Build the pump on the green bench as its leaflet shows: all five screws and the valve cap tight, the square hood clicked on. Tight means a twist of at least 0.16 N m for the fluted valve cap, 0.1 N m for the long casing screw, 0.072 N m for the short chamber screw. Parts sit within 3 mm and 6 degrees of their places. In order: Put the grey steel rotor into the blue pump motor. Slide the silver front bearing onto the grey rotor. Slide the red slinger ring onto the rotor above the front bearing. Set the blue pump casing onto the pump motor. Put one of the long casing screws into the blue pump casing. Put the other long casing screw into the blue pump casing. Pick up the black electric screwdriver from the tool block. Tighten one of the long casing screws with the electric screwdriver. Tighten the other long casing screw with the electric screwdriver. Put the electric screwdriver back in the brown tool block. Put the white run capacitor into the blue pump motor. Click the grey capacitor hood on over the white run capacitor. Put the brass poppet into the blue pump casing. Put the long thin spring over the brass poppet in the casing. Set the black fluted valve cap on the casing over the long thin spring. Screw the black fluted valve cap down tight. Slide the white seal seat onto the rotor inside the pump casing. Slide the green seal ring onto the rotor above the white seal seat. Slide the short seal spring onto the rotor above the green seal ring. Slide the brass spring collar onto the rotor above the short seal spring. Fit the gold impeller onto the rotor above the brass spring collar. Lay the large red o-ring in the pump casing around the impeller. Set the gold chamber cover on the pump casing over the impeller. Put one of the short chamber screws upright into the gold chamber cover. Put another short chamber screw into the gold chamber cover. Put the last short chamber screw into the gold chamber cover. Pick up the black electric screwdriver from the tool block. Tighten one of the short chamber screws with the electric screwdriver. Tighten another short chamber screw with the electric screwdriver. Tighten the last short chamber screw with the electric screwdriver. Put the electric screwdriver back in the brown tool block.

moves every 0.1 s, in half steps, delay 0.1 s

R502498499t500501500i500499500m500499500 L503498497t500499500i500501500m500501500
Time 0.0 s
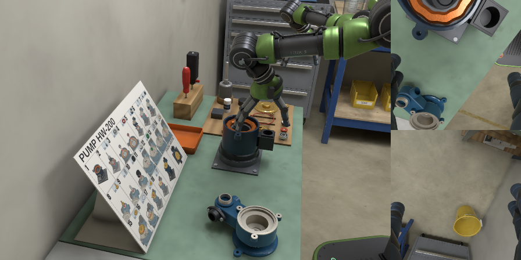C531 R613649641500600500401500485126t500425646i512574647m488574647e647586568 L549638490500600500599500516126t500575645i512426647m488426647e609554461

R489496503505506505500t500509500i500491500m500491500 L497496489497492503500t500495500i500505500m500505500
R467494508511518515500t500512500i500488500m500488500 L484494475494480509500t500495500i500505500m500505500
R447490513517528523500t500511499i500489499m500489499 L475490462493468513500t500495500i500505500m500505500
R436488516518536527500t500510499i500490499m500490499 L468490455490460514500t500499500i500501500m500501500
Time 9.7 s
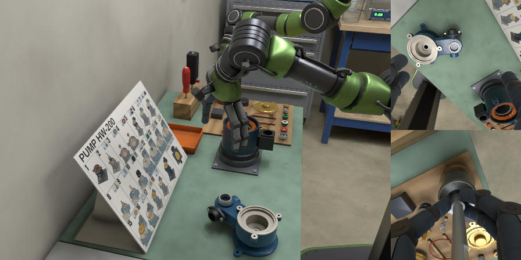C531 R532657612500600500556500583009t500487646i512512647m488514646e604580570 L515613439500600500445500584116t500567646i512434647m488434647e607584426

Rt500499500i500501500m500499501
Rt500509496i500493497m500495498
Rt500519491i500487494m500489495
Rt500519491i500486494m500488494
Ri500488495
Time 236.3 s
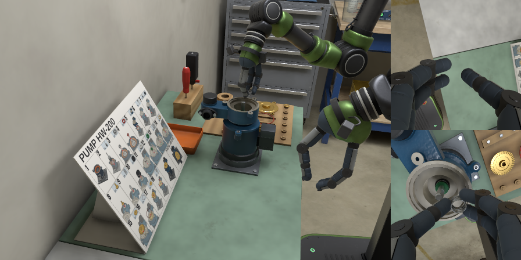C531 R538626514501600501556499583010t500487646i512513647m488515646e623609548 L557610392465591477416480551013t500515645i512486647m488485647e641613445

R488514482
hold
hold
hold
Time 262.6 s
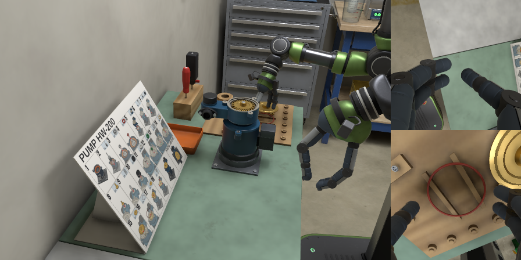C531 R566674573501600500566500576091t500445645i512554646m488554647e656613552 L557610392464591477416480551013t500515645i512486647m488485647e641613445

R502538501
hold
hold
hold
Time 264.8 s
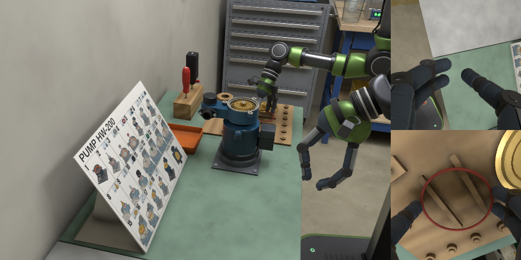C531 R565672572500600500565500576084t500450645i512550646m488551646e656613552 L557610392464591477416480551013t500515645i512486647m488485647e641613445

R479404453500492500500
R471392437500490500500
R467386427500490500500
R466384425500490500500
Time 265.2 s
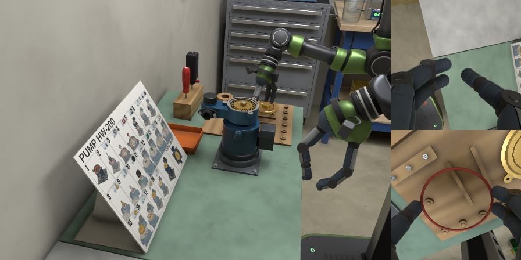C531 R560654561500600501561500579084t500450645i512550646m488551646e654613553 L557610392465591477416480551013t500515645i512486647m488485647e641613445

R466384425498490499500
R464384423498488499500
R465390421498488499500
R462398416498488499500
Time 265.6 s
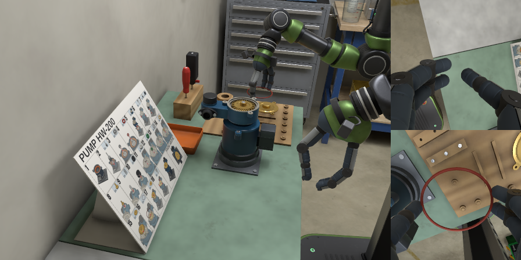C531 R554635548500600500556500583084t500450645i512550646m488551646e645613556 L557610392464591477416480551013t500515645i512486647m488485647e641613445

R456418406498486499500
R451438394498484499500
R446462383500484500500
R443478378500484500500
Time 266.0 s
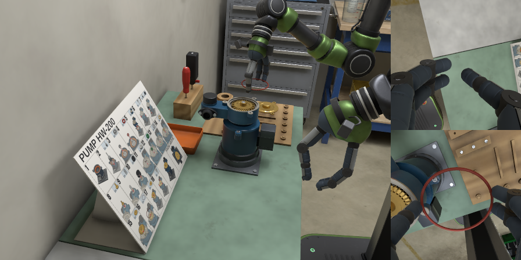C531 R546625532500600501549499587084t500450645i512550646m488551646e630611554 L557610392465591477416480551013t500515645i512486647m488485647e641613445

R447494385498484501500
R455506404498486501500
R470514434498490501500
R485518463
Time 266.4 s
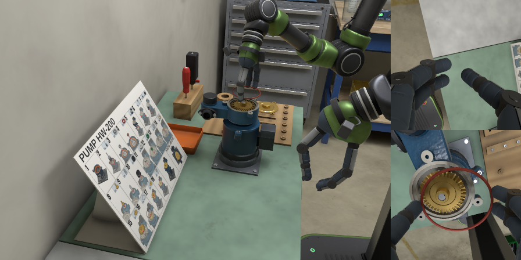C531 R537626514500600500541499591084t500450645i512550646m488551646e620608548 L557610392465591477416480551013t500515645i512486647m488485647e641613445

R496512484
R501508496
hold
hold
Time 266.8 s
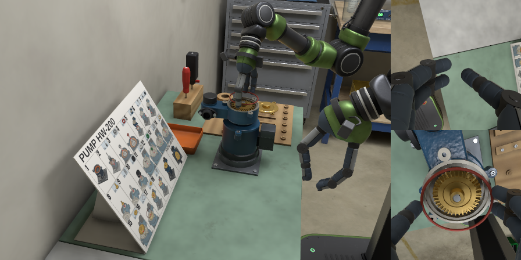C531 R537627513500600500541500591084t500450645i512550646m488551646e620608548 L557610392464591477416480551013t500515645i512486647m488485647e641613445

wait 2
R501500502
R501502502
R501506502
R502510501
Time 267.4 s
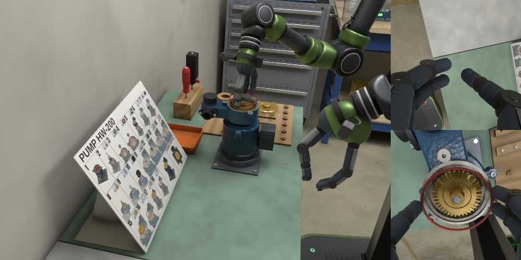C531 R537628513500600500541500591084t500450645i512550646m488551646e620608548 L557610392464591477416480551013t500515645i512486647m488485647e641613445

R502512501t500504500
R502510501t500502500i500498500m500499500
Rt500499500i500501500m500501500
Rt500498500i500502500m500502500
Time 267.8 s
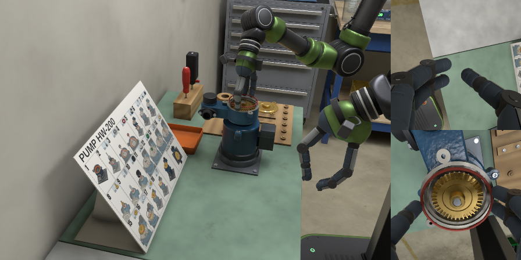C531 R537630513500600500541500591085t500449645i512551646m488551646e621609548 L557610392464591477416480551013t500515645i512486647m488485647e641613445

Rt500497500i500503500m500503500
Rt500497500i500503500m500503500
Rt500497500m500501500
hold
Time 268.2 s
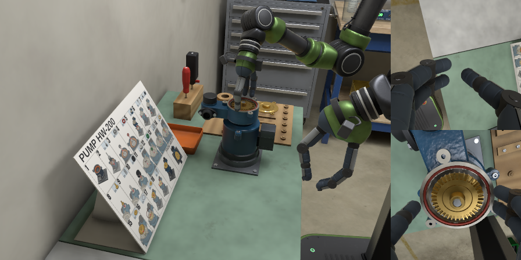C531 R537630513500600500541500591092t500445645i512554646m488554647e621609548 L557610392464591477416480551013t500515645i512486647m488485647e641613445

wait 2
R503492503t500498500i500502500m500502500
R503482503
R503462503
R505446505
R511444521
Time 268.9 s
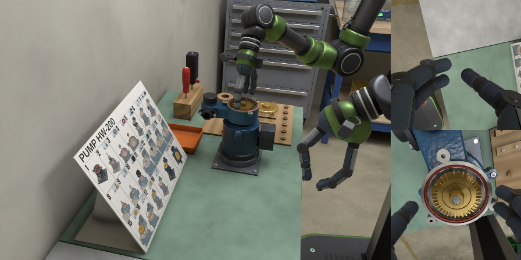C531 R537625513500600500541500591095t500443646i512556646m488556647e619608548 L557610392464591477416480551013t500515645i512486647m488485647e641613445

R521456545500502500500t500504500i500495500m500496500
R534484575500504500500t500512500i500487500m500488500
R544508600500506500500t500512500i500487500m500488500
R552528617500508500500t500512500i500487500m500488500
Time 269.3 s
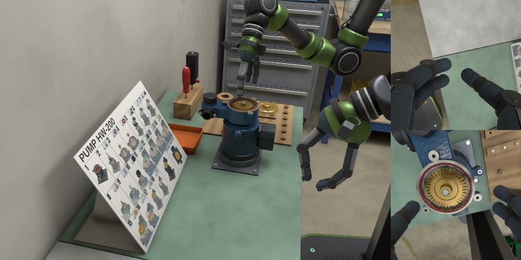C531 R541620523499600499542501591076t500453646i512546646m488546647e623609551 L557610392464591477416480551013t500515645i512486647m488485647e641613445

R555536624t500512500i500488500m500488500
R555544622502508499500t500512500i500488500m500488500
R554552619502508499500t500512500i500488500m500488500
R553560615t500502500i500499500m500499500
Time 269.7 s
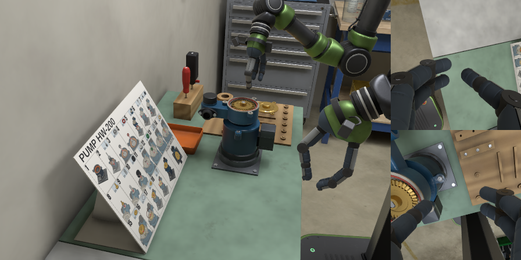C531 R550627544499600500547501588048t500467646i512532646m488533647e635612556 L557610392464591477416480551013t500515645i512486647m488485647e641613445

R551566615500506500500t500504499i500497500m500497500
R551570613500506500500t500501500i500500501m500499500
R550572610502506499500t500504500i500497500m500496500
R550572610502506499500i500497500
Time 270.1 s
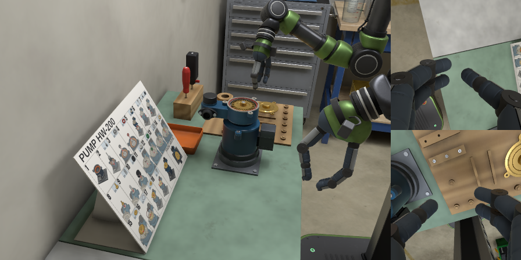C531 R559639564500600499550501587043t500470645i512530647m488530647e645613556 L557610392464591477416480551013t500515645i512486647m488485647e641613445

R550572610502506499500
R550572610502508501500t500503499i500496499m500497499
R550572610t500502500i500499500m500499500
R549570606502506501500t500503500i500498500m500498500
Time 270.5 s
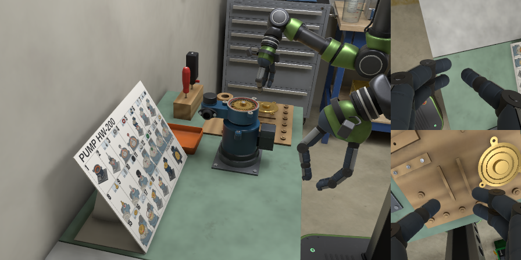C531 R566650580500600499553501585037t500473645i512527646m488528646e649613555 L557610392464591477416480551013t500515645i512486647m488485647e641613445

R544564600502506499500t500499500i500500501
R535552579m500499500
R524536558502504499500t500498500
R514520533
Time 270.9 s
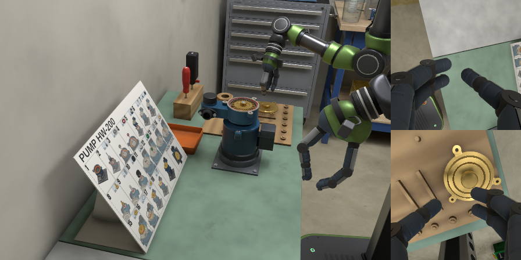C531 R573661596500600499555500583037t500473645i512527647m488527646e648613556 L557610392464591477416480551013t500515645i512486647m488485647e641613445

R509508515i500500499
hold
R502500501500500500500
hold
